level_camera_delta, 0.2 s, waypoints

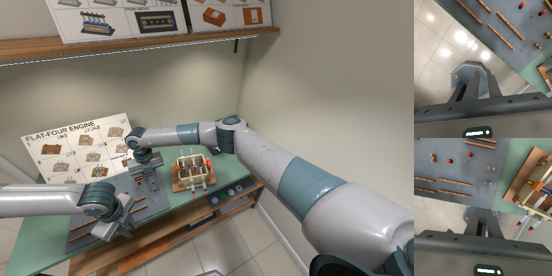R -239 646 363, 4 98 -19, 88 5 46, 21. L -287 657 190, 0 100 0, 28 0 96, 21. Base. Head -13 43. Camera 788, 0 69 73, 100 0 0

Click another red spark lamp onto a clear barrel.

R500500500 L500500500 B501500498
